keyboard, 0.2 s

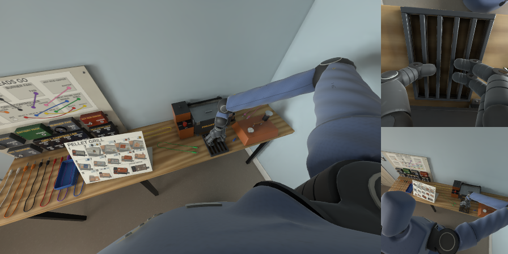R 187 860 525, 0 100 0, -95 0 -31, 35, tips 0 -29 158, 15 28 160, -15 28 161. Base. Head -14 52. Camera 847, 0 79 62, 100 0 0

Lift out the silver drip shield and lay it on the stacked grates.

> d1 r19
